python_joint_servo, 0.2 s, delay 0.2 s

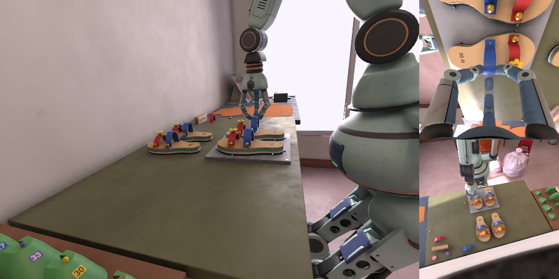R joints 14 11 136 5 26 12, 301 -81 98, 0 0 -100, 86 -50 0, 21, tips 0 -19 146, 17 11 146, -14 8 145. Torso joints 260. Base. Camera 199 699 254, 33 -90 -29, -94 -32 -8
arm.servo_j([0.248, 0.186, 2.366, 0.087, 0.448, 0.204])
arm.gripper.move(0.021)
arm.move_thumb(0.000, -0.019, 0.146)
arm.move_index(0.017, 0.011, 0.146)
arm.move_middle(-0.014, 0.008, 0.145)
torso.move(0.260)
base.move(0.000, 0.000, 0.000)

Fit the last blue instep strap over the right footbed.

arm.servo_j([0.247, 0.214, 2.364, 0.088, 0.427, 0.200])
arm.gripper.move(0.017)
arm.move_thumb(0.000, -0.017, 0.145)
arm.move_index(0.016, 0.008, 0.145)
arm.move_middle(-0.014, 0.009, 0.145)
